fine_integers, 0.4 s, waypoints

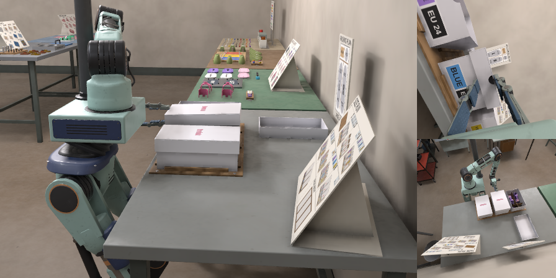R 135 308 105, 100 0 4, -4 0 100, 41. Base. Camera 443 -1364 524, -8 95 -29, 100 9 0
13519,30766,10526,11816,11829,12258,4133,0,0,0

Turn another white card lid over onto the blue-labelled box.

13556,30718,8891,11959,11974,12166,3899,6,2,-1
